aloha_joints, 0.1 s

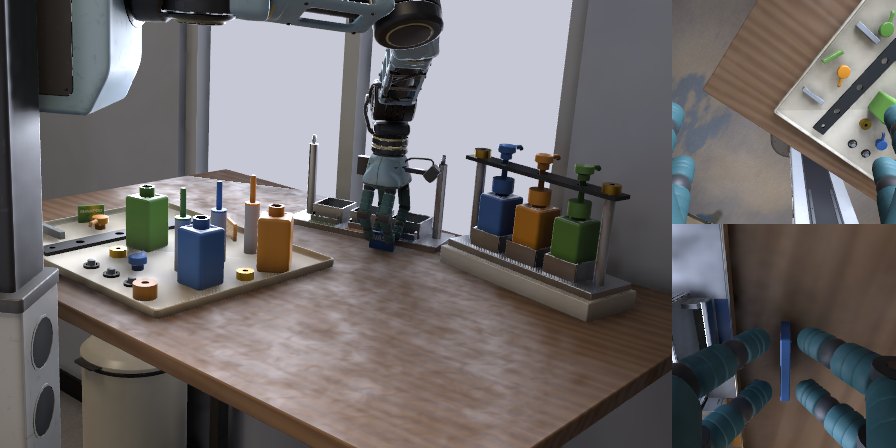R joints 87 64 -121 76 -82 57 30, 469 -460 31, 0 0 -100, -93 36 0, 15, tips 18 -15 131, 19 16 131, -19 15 131, -19 -16 131. L joints 114 38 -96 95 -71 97 -33, 472 144 355, 0 0 -100, 0 -100 0, 112, tips 19 66 131, 19 -66 131, -19 -66 131, -19 66 131. Torso joints 746. Base. Camera -1052 -500 478, 96 8 -28, 9 -99 6
[1.985, 0.667, -1.668, 1.662, -1.233, 1.700, -0.569, 1.00, 0.019, 0.066, 0.131, 0.019, -0.066, 0.131, -0.019, -0.066, 0.131, -0.019, 0.066, 0.131, 1.521, 1.124, -2.117, 1.318, -1.425, 0.994, 0.524, 0.13, 0.018, -0.015, 0.131, 0.019, 0.016, 0.131, -0.019, 0.015, 0.131, -0.019, -0.016, 0.131, 0.746, 0.000, 0.000, 0.000]

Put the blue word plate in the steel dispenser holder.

[1.985, 0.667, -1.668, 1.663, -1.233, 1.700, -0.569, 1.00, 0.019, 0.066, 0.131, 0.019, -0.066, 0.131, -0.019, -0.066, 0.131, -0.019, 0.066, 0.131, 1.521, 1.124, -2.118, 1.318, -1.425, 0.994, 0.524, 0.05, 0.018, -0.010, 0.131, 0.019, 0.011, 0.131, -0.019, 0.010, 0.131, -0.019, -0.011, 0.131, 0.746, 0.000, 0.000, 0.000]
